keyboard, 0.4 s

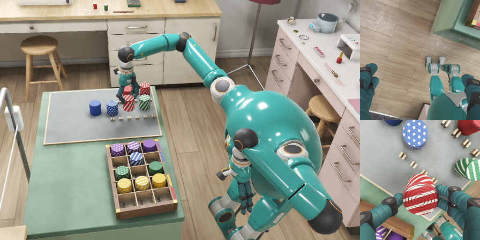R -180 1089 1488, 1 100 1, 62 -2 79, 47, tips 0 -32 145, 12 31 146, -12 32 146. L 236 995 860, 0 100 1, -43 -1 90, 126, tips 0 75 145, 12 -74 147, -12 -74 147. Base. Camera 1242, 4 63 78, 100 -6 0

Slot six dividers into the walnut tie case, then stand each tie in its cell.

R> d21 s95 e1 x14
